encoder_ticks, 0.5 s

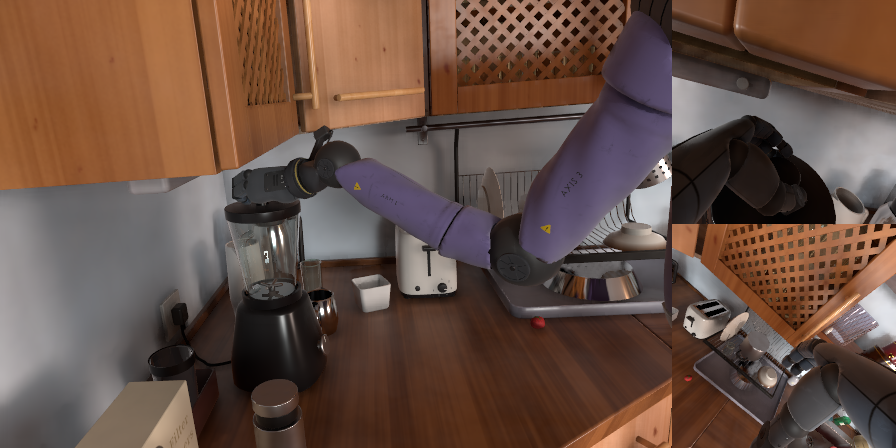R joints 107 10 -73 102 -108 107 -94, 414 13 571, 0 0 -100, 100 0 0, 83, tips 17 -11 104, 26 92 107, 7 92 107. L joints 27 15 55 90 -14 -45 62, 421 750 352, 79 34 -51, 30 -94 -16, 37, tips 17 -12 106, 26 -64 107, 7 -64 107. Torso joints 612. Camera -419 544 512, 96 9 -26, 7 -99 -8
3261,2163,1221,3208,819,3261,978,83,17,-11,104,26,92,107,7,92,107,2351,2224,2675,3076,1889,1534,2754,37,17,-12,106,26,-64,107,7,-64,107,612

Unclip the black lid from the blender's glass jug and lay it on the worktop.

3261,2162,1220,3206,819,3261,978,83,17,-11,104,26,92,107,7,92,107,2356,2228,2672,3088,1889,1518,2750,21,17,-15,105,26,-61,106,7,-62,106,612
